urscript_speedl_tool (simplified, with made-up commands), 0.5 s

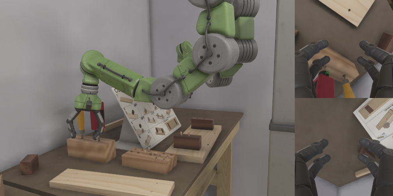R 182 260 1502, -5 99 13, -92 0 -38, 58, tips 18 -37 147, 18 37 147, -18 37 147, -18 -37 146. L -235 291 952, -18 98 -2, -96 -18 -20, 58, tips 19 37 146, 18 -37 146, -18 -37 146, -18 37 147. Base. Camera 420, -1 17 98, 100 4 0

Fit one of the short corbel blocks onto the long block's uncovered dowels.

right: speedl(in_tool([0.000, 0.001, 0.000, 0.00, 0.00, 0.00]), a=5)
right: rq_move(139)
right: set_thumb([0.000, 0.000, 0.000])
right: set_index([0.000, 0.000, 0.000])
right: set_middle([0.000, 0.000, 0.000])
right: set_ring([0.000, 0.000, 0.000])
left: speedl(in_tool([-0.035, 0.243, 0.071, -0.18, -0.02, 0.28]), a=5)
left: rq_move(139)
left: set_thumb([0.000, 0.000, 0.000])
left: set_index([0.000, 0.000, 0.000])
left: set_middle([0.000, 0.000, 0.000])
left: set_ring([0.000, 0.000, 0.000])
set_base([0.000, 0.000, 0.000])
